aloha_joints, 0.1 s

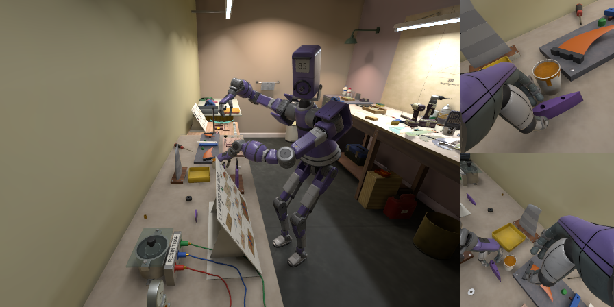R joints 155 86 -101 116 -85 78 -145, 439 -331 347, -1 20 -98, 100 0 -1, 29, tips 15 25 125, 24 69 126, 7 69 125, -10 41 66. L joints 82 -1 -71 70 45 -55 39, 525 -203 38, -16 -25 -96, -84 54 0, 28, tips 15 -25 124, 24 -68 125, 6 -68 125, -10 -40 66. Torso joints 438. Base. Camera 1041 918 698, -41 -81 -42, -89 45 1
[1.424, -0.010, -1.241, 1.225, 0.779, -0.951, 0.675, 0.29, 0.015, -0.025, 0.124, 0.024, -0.068, 0.125, 0.006, -0.068, 0.125, -0.010, -0.040, 0.066, 2.701, 1.504, -1.757, 2.022, -1.487, 1.363, -2.526, 0.30, 0.015, 0.025, 0.125, 0.024, 0.069, 0.126, 0.007, 0.069, 0.125, -0.010, 0.041, 0.066, 0.438, 0.000, 0.000, 0.000]

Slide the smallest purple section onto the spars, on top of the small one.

[1.415, -0.013, -1.244, 1.213, 0.772, -0.938, 0.671, 0.29, 0.015, -0.025, 0.124, 0.024, -0.068, 0.125, 0.006, -0.068, 0.125, -0.010, -0.040, 0.066, 2.701, 1.504, -1.757, 2.022, -1.487, 1.362, -2.526, 0.30, 0.015, 0.024, 0.125, 0.024, 0.069, 0.126, 0.007, 0.069, 0.125, -0.010, 0.041, 0.066, 0.438, 0.000, 0.000, 0.000]
